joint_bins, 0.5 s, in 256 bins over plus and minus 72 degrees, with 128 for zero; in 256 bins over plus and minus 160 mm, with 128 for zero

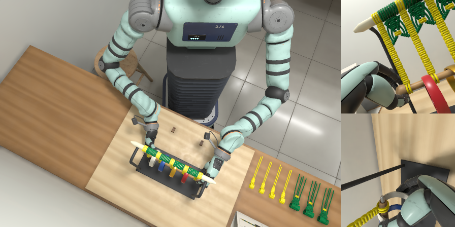R joints 15 39 -32 115 149 54 24, 536 -204 908, 91 31 27, 35 -25 -90, 65, tips 13 0 104, 17 77 106, 4 79 105. L joints 47 22 -40 88 15 -38 71, 617 -23 937, 43 -53 -73, -81 12 -57, 18, tips 13 -24 105, 18 -54 105, 3 -55 105. Torso joints 252. Base. Camera 659 -131 1895, -30 -1 -95, -1 100 0

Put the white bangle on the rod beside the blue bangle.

128 128 128 128 128 128 128 226 129 115 127 129 136 128 128 134 128 128 128 128 128 128 128 128 8 128 126 127 128 130 127 128 128 128 128 128 128 128
